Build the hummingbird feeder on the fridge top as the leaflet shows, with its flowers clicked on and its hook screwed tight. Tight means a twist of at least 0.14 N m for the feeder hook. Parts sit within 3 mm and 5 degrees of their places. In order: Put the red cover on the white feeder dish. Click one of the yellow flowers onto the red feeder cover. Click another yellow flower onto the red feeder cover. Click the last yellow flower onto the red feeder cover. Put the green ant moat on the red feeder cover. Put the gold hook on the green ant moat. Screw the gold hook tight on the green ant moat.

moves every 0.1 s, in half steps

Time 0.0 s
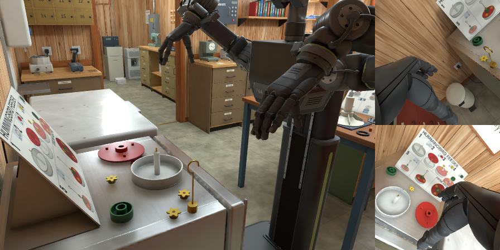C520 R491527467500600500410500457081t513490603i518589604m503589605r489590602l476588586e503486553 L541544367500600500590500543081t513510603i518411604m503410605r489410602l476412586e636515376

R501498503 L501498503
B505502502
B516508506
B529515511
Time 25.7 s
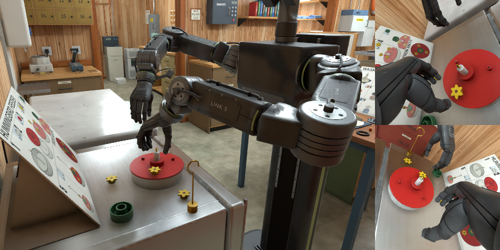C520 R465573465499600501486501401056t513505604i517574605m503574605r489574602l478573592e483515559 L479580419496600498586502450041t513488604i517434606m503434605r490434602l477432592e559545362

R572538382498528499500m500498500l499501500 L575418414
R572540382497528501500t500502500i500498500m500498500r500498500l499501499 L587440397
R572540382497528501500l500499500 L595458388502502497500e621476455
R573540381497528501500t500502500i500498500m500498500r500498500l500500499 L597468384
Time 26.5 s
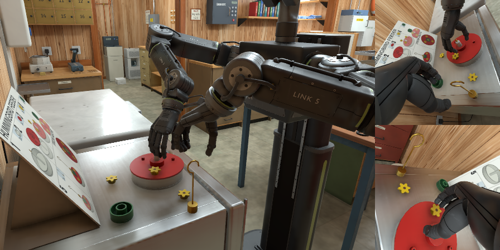C520 R487587425500600501456501410047t513510604i517569605m503570605r489570602l477572591e473514516 L507564383498600499586501449041t513488604i517434606m503434605r490434602l477432592e594537351

R569540385497528501500r500499500 L582476406
R565538392497528501500m501500500l500499500 L565480424502500497500
R555540414497522501500t500501500i500499500m500499500e532542385 L542488453
R539538439497516501500
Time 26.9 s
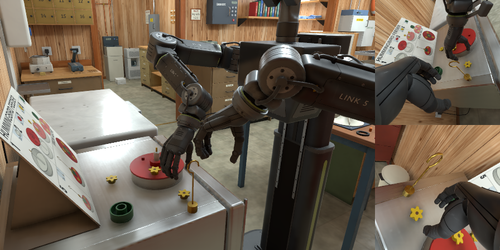C520 R495592410500600501445501417046t513510604i517569605m504569605r489569602l477571591e476520493 L516561372499600500586501449041t513488604i517434606m503434605r490434602l477432592e606535351

R523528467 L508496493
R511516485 L503498502498500499500
hold
L501498503
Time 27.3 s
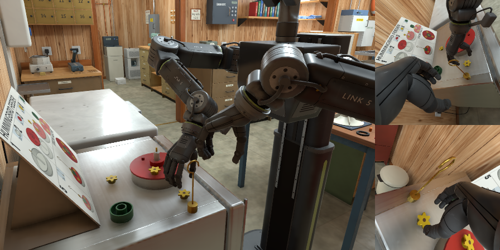C520 R498596406500600500442500419045t513511604i517568605m503568605r489569602l477570591e478523487 L517561371500600500586500449041t513488604i517434606m503434605r490434602l477432592e607535351

L502498501
hold
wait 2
R500498504 L500498504
R499498506
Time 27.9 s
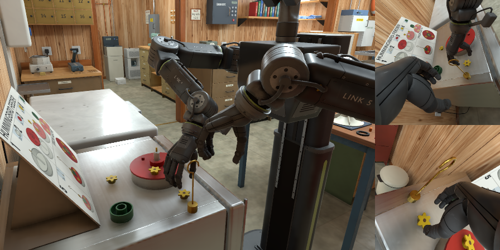C520 R498596406500600500442500419045t513511604i517568605m503568605r489569602l477570591e478523487 L517561371500600500586500449041t513488604i517434606m503434605r490434602l477432592e607535351

hold
hold
hold
hold
R501518503500502500500 L478512511t500502500i500498500m500498500r500498500l500498500
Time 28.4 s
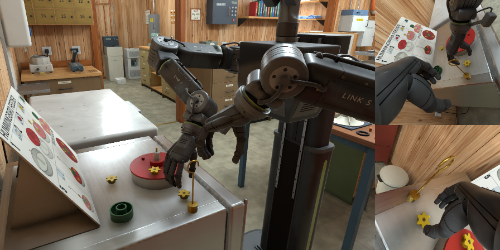C520 R498596406500600500442500419045t513511604i517568605m503568605r489569602l477570591e478523488 L517561371500600500586500449041t513488604i517434606m503434605r490434602l477432592e607535351

R501534503 L451526518t500503500i500497500m500497500r500497500l500497500
R501546503 L419544526t500504500i500496500m500496500r500496500l500496500
R498544503 L397556532t500502500i500498500m500498500r500498500l500498500
R499540502 L384564536t500505500i500496500m500495500r500495500l500498500
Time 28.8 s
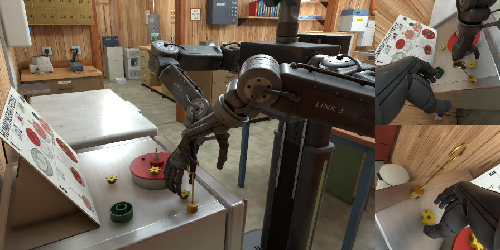C520 R498602406500600500441500419045t513511604i517568605m503568605r489569602l477570591e478527487 L507566374500600500586500449048t513491604i517430606m503430605r490430602l477428592e597538351

R501534503t500503500i500497500m500497500r500497500l500496500e502520492 L380568539t500502500i500498500m500498500r500498500e382530514
R503522504t500505500i500495500m500495500r500495500l500494500 L378570538t500506500i500494500m500494500r500494500l500495499e383526522
Rt500507500i500493500m500493500r500493500l500492500 L378570538t500502500i500498500m500498500r500498500l500499500e382528531
Rt500511500i500489500m500489500r500489500l500494500 L377570539t500507500i500494500m500494500r500494500l500495498
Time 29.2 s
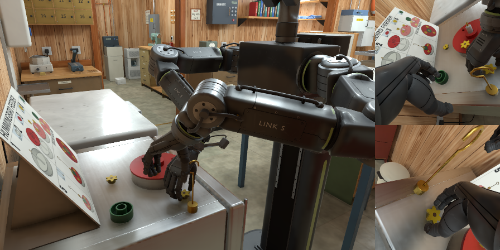C520 R498606406500600500441500419038t513514604i517564605m503564605r489565602l477566591e479530486 L490576378501600501586499448056t513495604i517426606m503426606r490426602l477424591e579542354

R501500503t500503500i500499500m500499500r500494500l500496500 L377570539t500503500i500498500m500498500r500498500l500498499
Rt500498500i501500500m500499500r500498500l500498500 L377568539t500507500i500494500m500494500r500494500l500494497
Rt500503499i500498499m500499499r500496500l500495500 L384568536t500502500i500498500m500497500r500497500l500498499
Rt500508498i500495499m500497499r500497500 L407564531t500504500i500495500m500495500r500495500l500496498
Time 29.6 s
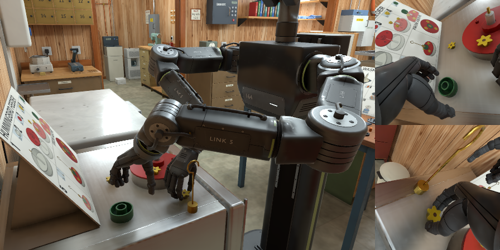C520 R498607406500600500441500419030t513517604i518560605m503560605r489558602l477560591e479530486 L468588385501600501586499448069t513502604i517420606m503420606r489420602l477419589e560547362

R501494503t500511498i500494499m500496499r500497500 L433556522
R501470503 L462538515
R496442507500496500500i500494499r500499500l500499500 Lt500501500l500499500
R478416527500486500500m500495499r500498500
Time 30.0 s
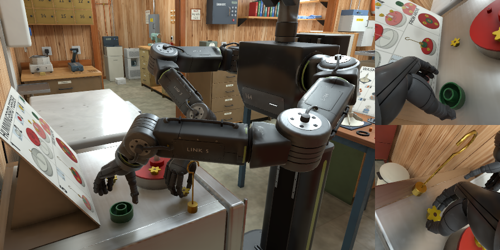C520 R497603406500600500441500419027t513519604i518559605m503559605r489555602l477556591e478528487 L460596387501600500586499448074t513504604i517417606m503417606r489417602l477417588e552550369

R456408551500474500500t501510498i499493499l500499500e474426588
R433410575500464500500i499494499
R418420589500456500500
R411426599500452500500
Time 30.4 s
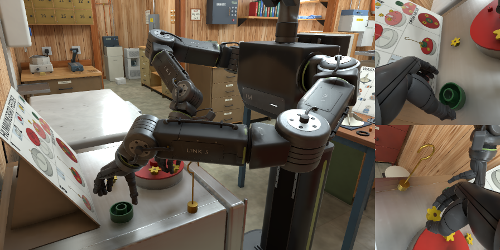C520 R489590416500600500455500411027t513519604i517559605m503559605r489553602l477555591e474517502 L460596388500600500586500448074t512504604i517417606m503417606r489417602l477417588e552551369

R407430601500450500500
R407434601498448499500
R409444598498448499500
R416482588498454499500e502518599
